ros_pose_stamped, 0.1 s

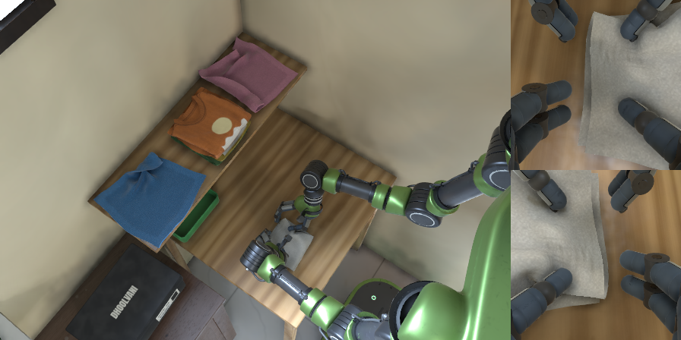R 534 -21 831, 40 53 -75, 88 0 47, 39, tips 0 -28 145, 12 28 146, -12 28 147. L 531 57 830, 40 -53 -75, -88 0 -47, 38, tips 0 27 146, 12 -28 146, -12 -28 147. Base. Camera 204 497 2493, 29 -34 -90, -81 -58 -4
right_pose: {position: {x: 0.5336, y: -0.0210, z: 0.8309}, orientation: {x: -0.611, y: -0.708, z: -0.353, w: 0.025}}
right_gripper: {position: 0.0393}
right_thumb: {thumb_x: 0.0000, thumb_y: -0.0284, thumb_z: 0.1452}
right_index: {index_x: 0.0115, index_y: 0.0278, index_z: 0.1464}
right_middle: {middle_x: -0.0115, middle_y: 0.0281, middle_z: 0.1465}
left_pose: {position: {x: 0.5309, y: 0.0566, z: 0.8299}, orientation: {x: 0.614, y: -0.706, z: 0.353, w: 0.025}}
left_gripper: {position: 0.0383}
left_thumb: {thumb_x: 0.0000, thumb_y: 0.0275, thumb_z: 0.1455}
left_index: {index_x: 0.0115, index_y: -0.0280, index_z: 0.1464}
left_middle: {middle_x: -0.0115, middle_y: -0.0279, middle_z: 0.1465}
base: {forward: 0.0000, left: 0.0000, turn_left: 0.000}

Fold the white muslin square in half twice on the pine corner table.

right_pose: {position: {x: 0.5272, y: 0.0030, z: 0.8292}, orientation: {x: -0.611, y: -0.708, z: -0.354, w: 0.026}}
right_gripper: {position: 0.0431}
right_thumb: {thumb_x: 0.0000, thumb_y: -0.0318, thumb_z: 0.1460}
right_index: {index_x: 0.0115, index_y: 0.0283, index_z: 0.1464}
right_middle: {middle_x: -0.0115, middle_y: 0.0283, middle_z: 0.1467}
left_pose: {position: {x: 0.5248, y: 0.0796, z: 0.8283}, orientation: {x: 0.613, y: -0.706, z: 0.352, w: 0.024}}
left_gripper: {position: 0.0413}
left_thumb: {thumb_x: 0.0000, thumb_y: 0.0305, thumb_z: 0.1465}
left_index: {index_x: 0.0115, index_y: -0.0283, index_z: 0.1459}
left_middle: {middle_x: -0.0115, middle_y: -0.0280, middle_z: 0.1464}
